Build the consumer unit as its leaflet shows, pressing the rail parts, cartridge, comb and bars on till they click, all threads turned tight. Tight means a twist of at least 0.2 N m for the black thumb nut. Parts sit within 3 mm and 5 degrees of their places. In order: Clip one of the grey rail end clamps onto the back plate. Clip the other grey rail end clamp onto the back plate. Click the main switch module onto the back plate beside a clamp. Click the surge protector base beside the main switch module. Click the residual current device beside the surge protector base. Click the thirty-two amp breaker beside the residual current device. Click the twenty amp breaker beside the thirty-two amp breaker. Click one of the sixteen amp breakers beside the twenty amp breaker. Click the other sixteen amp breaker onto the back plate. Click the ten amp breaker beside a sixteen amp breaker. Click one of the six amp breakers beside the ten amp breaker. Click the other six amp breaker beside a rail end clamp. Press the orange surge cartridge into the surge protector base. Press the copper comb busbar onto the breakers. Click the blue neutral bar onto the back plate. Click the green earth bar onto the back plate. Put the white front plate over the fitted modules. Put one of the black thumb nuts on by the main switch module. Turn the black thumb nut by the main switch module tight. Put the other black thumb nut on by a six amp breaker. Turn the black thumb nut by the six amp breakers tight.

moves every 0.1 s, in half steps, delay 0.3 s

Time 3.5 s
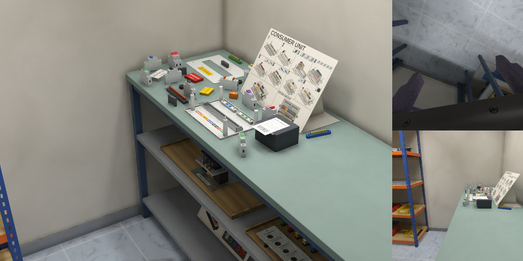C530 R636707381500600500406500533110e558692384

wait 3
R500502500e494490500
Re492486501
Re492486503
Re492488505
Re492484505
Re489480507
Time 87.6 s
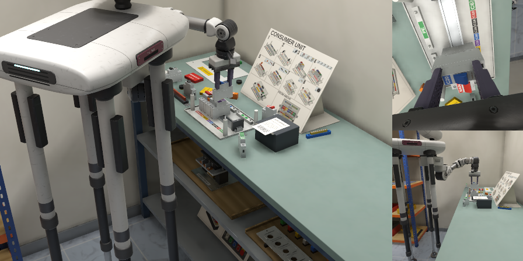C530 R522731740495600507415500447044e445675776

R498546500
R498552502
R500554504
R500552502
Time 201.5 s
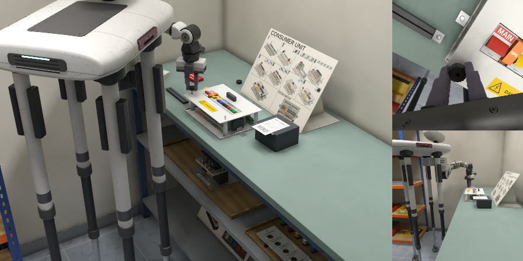C530 R491744761500600500597500477023e410679799

R500508500
R500506500
hold
hold
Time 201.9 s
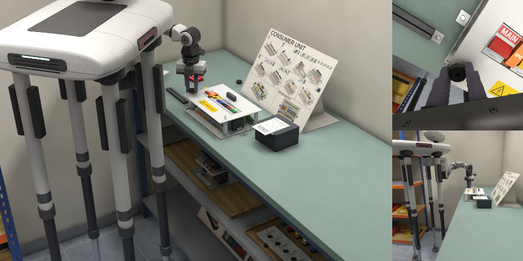C530 R491746761500600500597500477023e411680800

R500502500500546500500
R500504500500592500500e503542512
R500504500500614502500
R500502500500616500500
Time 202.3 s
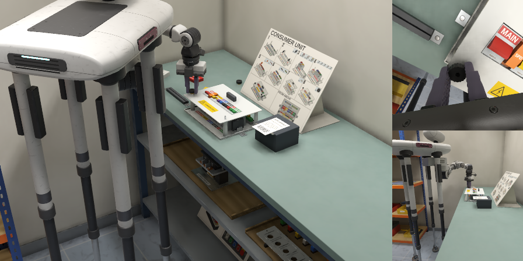C530 R491747761500600500596500474023e411680800

R500502500500616500500
R500502500500616500500
R500502500500618500500
R500502500500618500500
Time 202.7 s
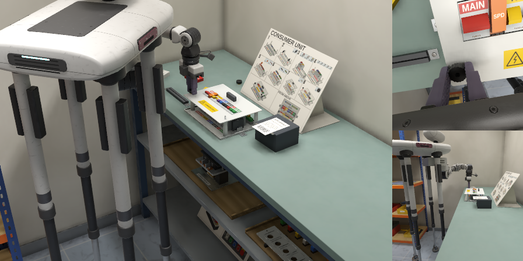C530 R491747761500600500547500412023e411688802

R500502500500616500500e508540507
R500502500500616500500
R500502500500618500500
R500502500500618500500e498496500
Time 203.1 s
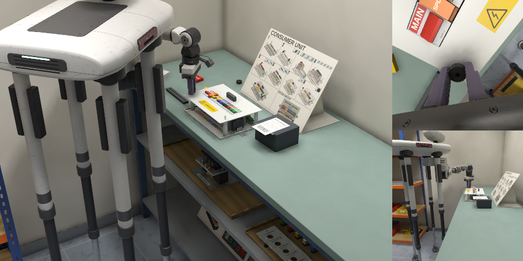C530 R491747760500600500465500406023e413696804

R500502500500616500500
R500502500500616500500
R500502500500616500500e498496500
R500502500500616500500
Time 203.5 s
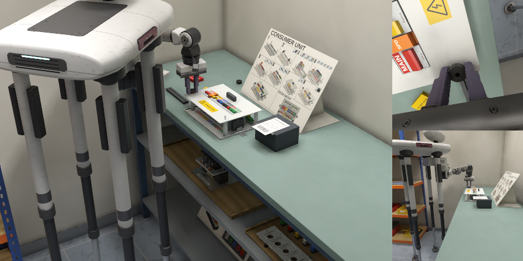C530 R491747760500600500407500464023e414700804

R500502500500616500500e504508500
R500502500500616500500e500500500
R500502500500614500500e496490500
R500502500500614500500
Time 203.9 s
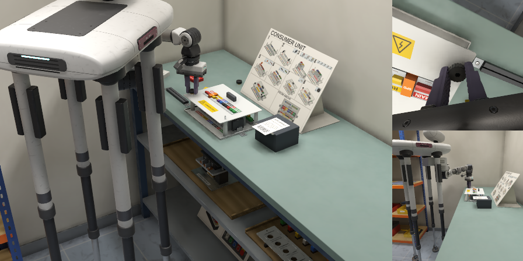C530 R491747760500600500411500546023e414700804

R500502500500616500500
R500502500500608500510
R500502500500570500508
hold
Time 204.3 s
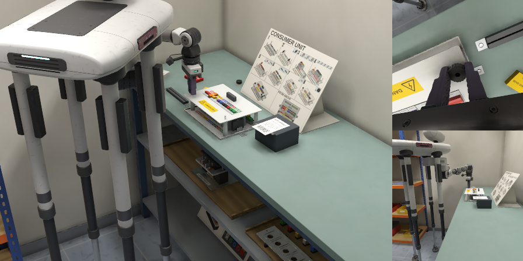C530 R491747760500600500475500597023e414701804

hold
hold
hold
R500500500500492500500
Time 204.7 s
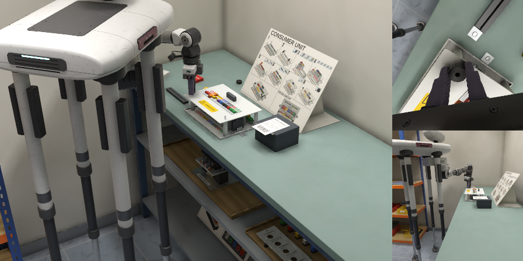C530 R491747761500600500516500599023e415705805

R500500500500452500500
R500500500500410500500
R500500500500388500500
R500500500500384500500
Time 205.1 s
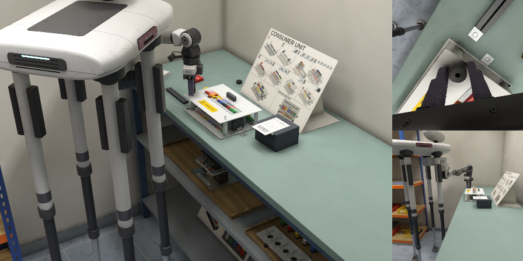C530 R491747760500600500510500599031e415705805

R500500500500384500500
R500500500500384500500
R500498500500384500500
R500498500500384500500
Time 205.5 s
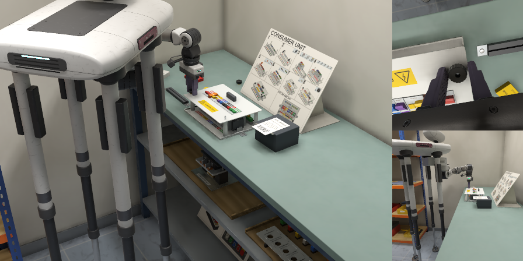C530 R491747760500600500435500576031e414699804

R500500500500384500500
R500502500500384500500
R500500500500384500500
R500500500500384500500
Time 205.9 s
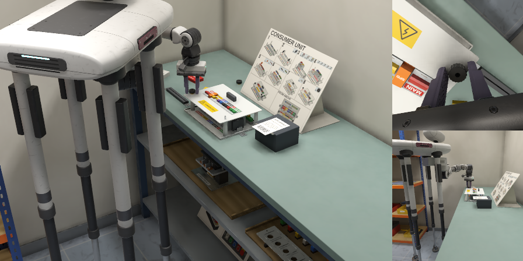C530 R491747760500600500400500502031e412691803

R500500500500384498500
R500500500500384498500
R500500500500384500500e499480492
R500500500500384500500e500502500
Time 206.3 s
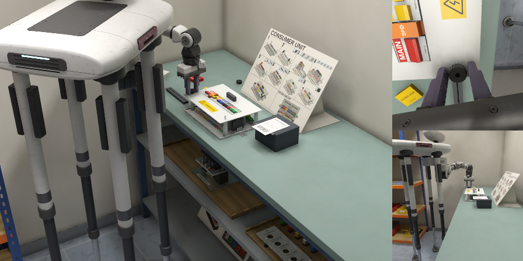C530 R491747760500600500432500426031e411682801

R500500500500384500500e500498500
R500498500500384500500e500504502
R500500500500384500500e500496498
R502500500500386500500e500508504
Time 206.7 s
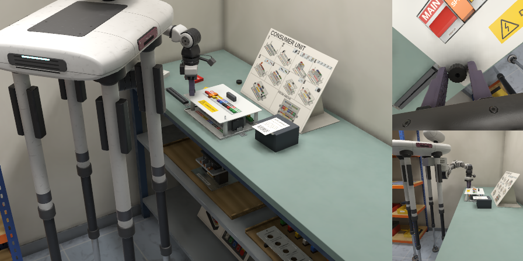C530 R491747760500600500511500401031e411677799

R500500502500384500500e500500500
R500500500500384500500e500504502
R500500500500384500500e500500500
R500500500500384500500
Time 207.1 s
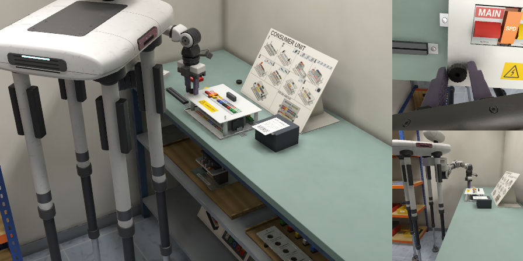C530 R491747760500600500581500442031e411677799

R500500500500384500500e500492496
R500500500500392500483e500506502
R500500500500432500500
R500500500500474500500
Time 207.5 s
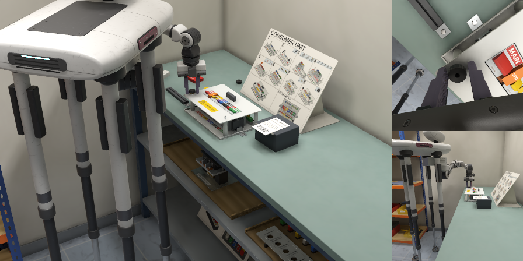C530 R491747761500600500597500523031e411676798

hold
R500500500500500500500
hold
hold
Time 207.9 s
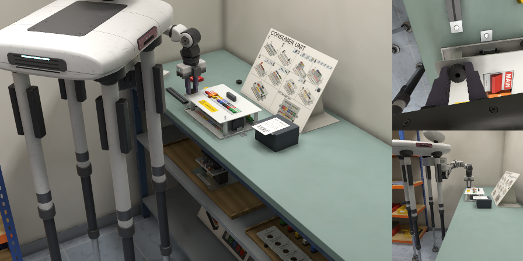C530 R491747761500600500580500560023e410676798

R500500500500548500500
R500500500500594500500
R500500500500614500500
R500500500500616500500e505548514
R500500500500616500500
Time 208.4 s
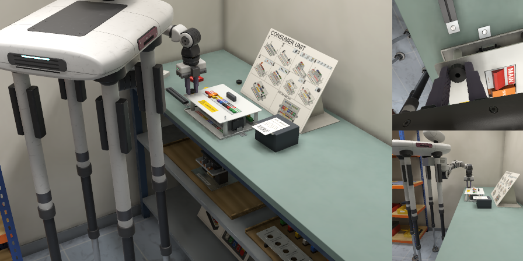C530 R491747761500600500591500540023e411677799

R500500500500616500500
R500500500500616500500
R500500500500616500500
R500500500500616500500e505540508
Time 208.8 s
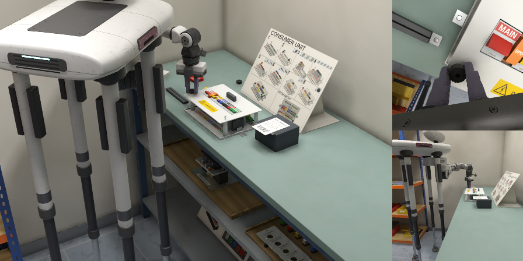C530 R491747761500600500591500459023e411686802

R500500500500616500500
R500500500500616500500
R500500500500616500500
R500500500500616500500
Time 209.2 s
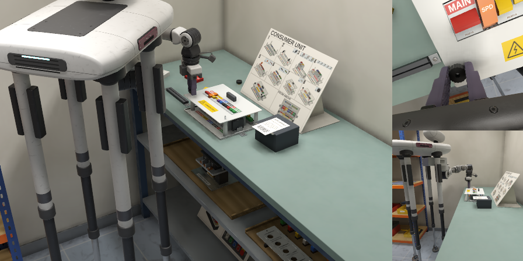C530 R491747761500600500529500404023e412694803

R500500502500616500500e500502500
R500500502500616500500
R500500502500616500500
R500500502500616500500e496492500
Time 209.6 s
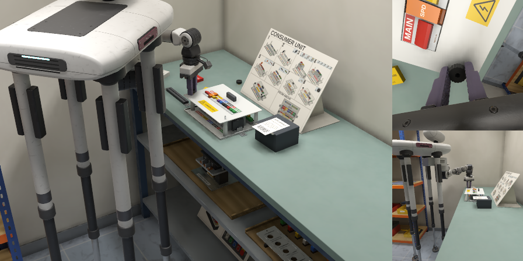C530 R491747760500600500448500415023e414701804

R500500502500616500500e496480498
R500500502500616500500
R500500502500616500500e500502500
R500500502500616500500e496492500
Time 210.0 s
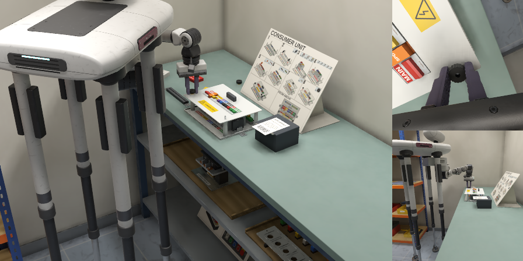C530 R491747760500600500401500483023e414701804

R500500502500616500500
R500500502500616500500e500514502
R500500502500616500500e494490500
R500500502500616500500
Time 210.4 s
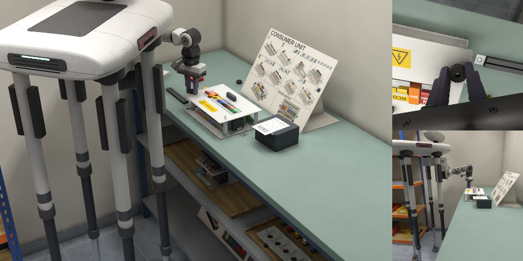C530 R491747760500600500422500563023e414700804

R500500500500608500510e500512502
R500500500500570500508
hold
hold
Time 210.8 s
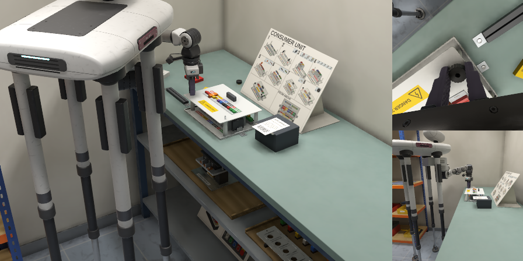C530 R491747761500600500495500600023e414701804

R500500500498492500500
R500500500498454500500
R500500500500410500500
R500500500502388500500
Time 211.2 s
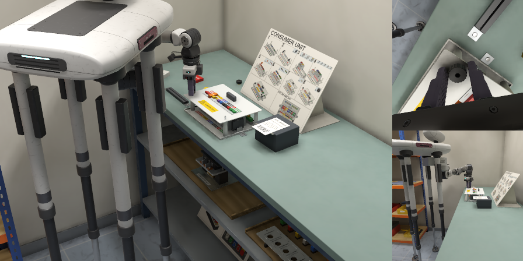C530 R491747761500600500515500599031e414703805

R500500500500384500500
R500500500500384500500
R500500500500384500500
R500500500500384500500
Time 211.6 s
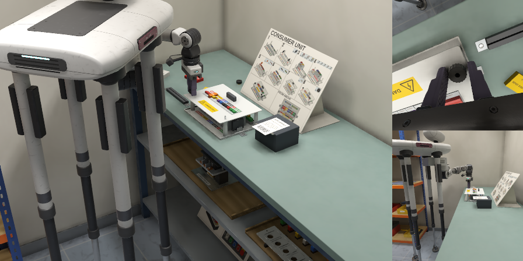C530 R491747761500600500453500588031e413698804

R500500500500384500500
R502500500500384498500
R500500500500384498500
R500500500498384500500
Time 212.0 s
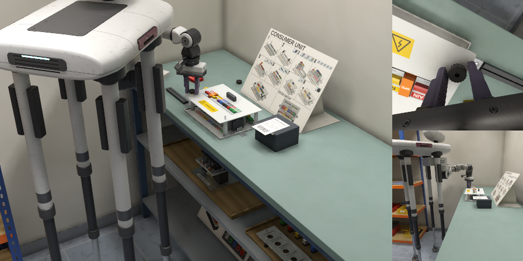C530 R491747761500600500403500523031e412690803

R500500500498384500500
R500500500500384500500
R500500500500384500500e498490496
R500500500500384500500e500500500
